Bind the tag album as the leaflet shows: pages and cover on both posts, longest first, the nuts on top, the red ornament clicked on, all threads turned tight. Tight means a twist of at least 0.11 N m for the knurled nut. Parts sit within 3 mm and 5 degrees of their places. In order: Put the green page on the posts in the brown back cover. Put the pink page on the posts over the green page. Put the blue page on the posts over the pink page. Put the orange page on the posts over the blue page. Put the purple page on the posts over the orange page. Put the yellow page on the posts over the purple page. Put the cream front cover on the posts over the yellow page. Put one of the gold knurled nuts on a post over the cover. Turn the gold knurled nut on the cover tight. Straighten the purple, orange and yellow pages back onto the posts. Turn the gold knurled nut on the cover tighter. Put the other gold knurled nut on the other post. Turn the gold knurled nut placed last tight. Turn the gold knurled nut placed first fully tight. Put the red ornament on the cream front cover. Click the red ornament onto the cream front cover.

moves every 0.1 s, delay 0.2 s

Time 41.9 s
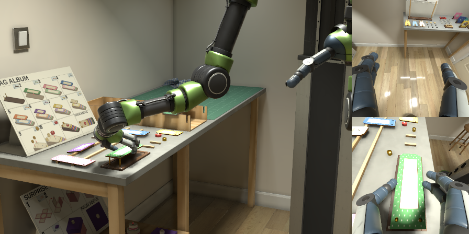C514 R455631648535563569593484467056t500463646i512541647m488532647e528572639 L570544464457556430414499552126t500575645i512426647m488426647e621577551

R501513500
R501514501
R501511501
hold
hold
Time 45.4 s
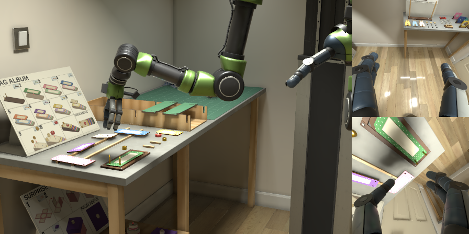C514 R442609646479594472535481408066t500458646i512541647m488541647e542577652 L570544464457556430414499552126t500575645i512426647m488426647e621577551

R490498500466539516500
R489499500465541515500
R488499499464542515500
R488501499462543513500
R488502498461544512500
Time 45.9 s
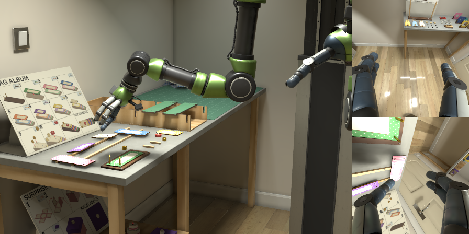C514 R437608645440567456496443418066t500458646i512541647m488541647e553578654 L570544464457556430414499552126t500575645i512426647m488426647e621577551

R487503498459545510500
R486504497458545509500
R486506497458545507500
R486507497457544506500
R486507496456544504500
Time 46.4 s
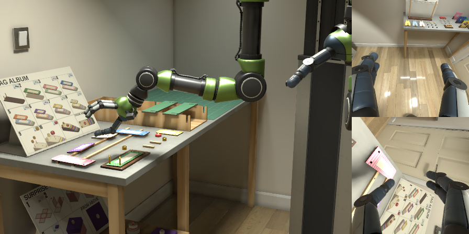C514 R430608644410535476472408471066t500458646i512541647m488541647e561578653 L570544464457556430414499552126t500575645i512426647m488426647e621577551

R486508496456543503500
R485509496455542502500
R485511496454542500500
R485512496453541499500
R484514496453540498500
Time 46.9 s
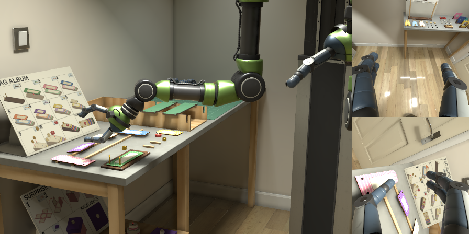C514 R423611644405527515482412543066t500458646i512541647m488541647e560578654 L570544464457556430414499552126t500575645i512426647m488426647e621577551

R484518496452539497500
R484522497452537497500
R486526498456533496500
R488529498462527497500
R492529499473520497500
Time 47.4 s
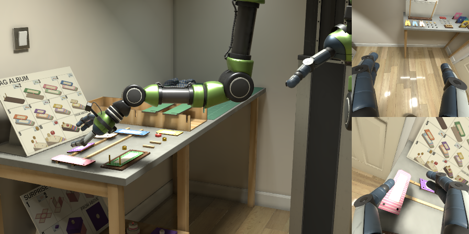C514 R417619643422549539518457588066t500458646i512541647m488541647e549577652 L570544464457556430414499552126t500575645i512426647m488426647e621577551

R495526500482513498500
R498519500490507499500
R499513500
hold
hold
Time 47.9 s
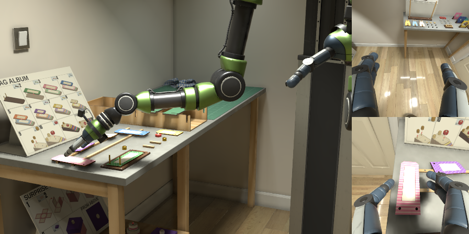C514 R414629642433564538538485591066t500458646i512541647m488541647e542577651 L570544464457556430414499552126t500575645i512426647m488426647e621577551

hold
hold
hold
R499506501
R498512502499499500500
R496516503
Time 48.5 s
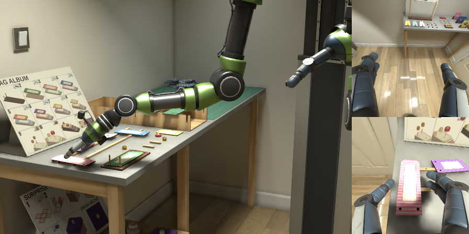C514 R414631642433564538538486591066t500458646i512541647m488541647e542576651 L570544464457556430414499552126t500575645i512426647m488426647e621577551

R496516504
R496514504
R497513503
R498509502
hold
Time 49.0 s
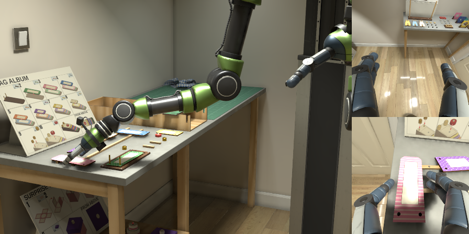C514 R412637643433564537537486592066t500458646i512541647m488541647e539576651 L570544464457556430414499552126t500575645i512426647m488426647e621577551

hold
Rt500500499
hold
hold
Rt500506500m500490500
Rt500513500
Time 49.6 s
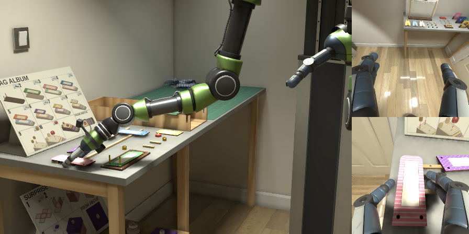C514 R412638643433564537537487592066t500458645i512541647m488541647e538576651 L570544464457556430414499552126t500575645i512426647m488426647e621577551

hold
Rm500495500
Rm500491499
Rm500486499
Rm500483498
